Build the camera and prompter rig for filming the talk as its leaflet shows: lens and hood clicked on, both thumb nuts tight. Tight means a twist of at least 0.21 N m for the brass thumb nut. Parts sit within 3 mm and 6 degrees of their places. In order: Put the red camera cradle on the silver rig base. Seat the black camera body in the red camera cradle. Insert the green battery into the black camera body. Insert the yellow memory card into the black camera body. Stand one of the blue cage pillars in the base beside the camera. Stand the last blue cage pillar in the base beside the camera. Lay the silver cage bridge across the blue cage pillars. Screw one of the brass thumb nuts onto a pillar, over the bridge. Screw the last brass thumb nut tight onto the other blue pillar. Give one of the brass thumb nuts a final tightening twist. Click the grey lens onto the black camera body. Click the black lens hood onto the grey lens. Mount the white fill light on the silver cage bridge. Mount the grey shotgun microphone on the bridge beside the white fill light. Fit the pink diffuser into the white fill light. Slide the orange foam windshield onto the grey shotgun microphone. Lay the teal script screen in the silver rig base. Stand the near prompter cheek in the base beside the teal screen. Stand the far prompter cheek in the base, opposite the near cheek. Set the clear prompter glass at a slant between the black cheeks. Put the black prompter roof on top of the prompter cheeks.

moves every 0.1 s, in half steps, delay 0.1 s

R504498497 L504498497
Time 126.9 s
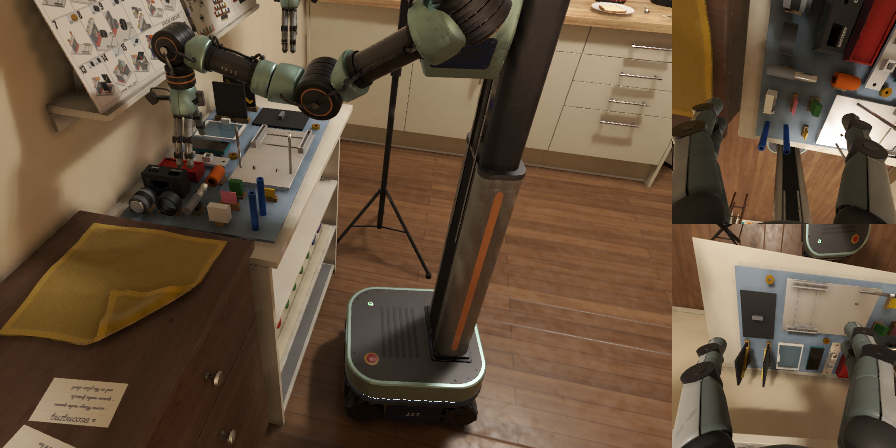C539 R472616602500600500497500400126t500425646i512574647m488574647e527501619 L423642492500600500503500600126t500575645i512426647m488426647e500598474

B500500503
B500500512
B501499524
B502499536
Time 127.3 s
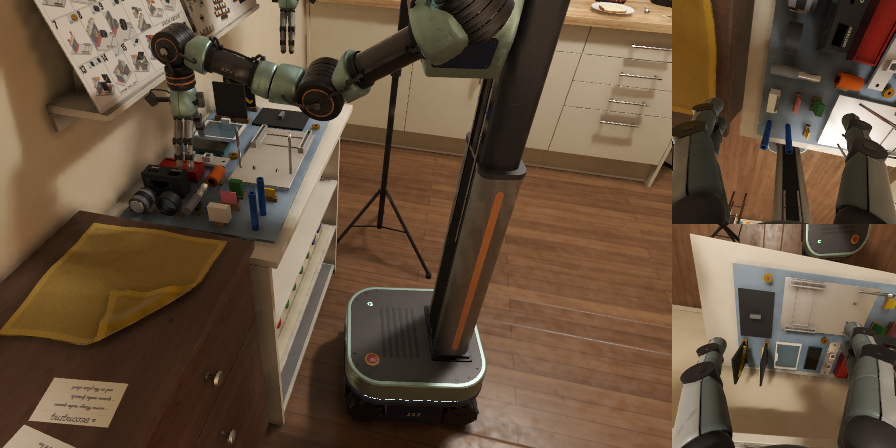C539 R470616600500600500499500400126t500425646i512574647m488574647e525501619 L424642488500600500501500600126t500575645i512426647m488426647e500598473

B502498546
B502498556
B503498564
B503498571
